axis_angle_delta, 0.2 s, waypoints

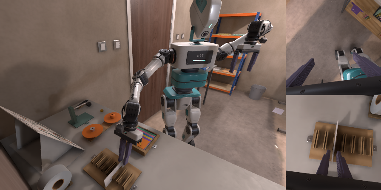R 605 -607 53, 24 -24 -94, -71 -70 0, 20. L 304 216 350, 0 0 -100, 0 -100 0, 128. Base. Camera 1025 -593 623, -87 17 -47, 19 98 0

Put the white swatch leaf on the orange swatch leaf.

right position: -0.1 0.2 0.3; gripper: 0.0
left position: 0.0 0.0 0.0
base: 0.0 0.0 0.0
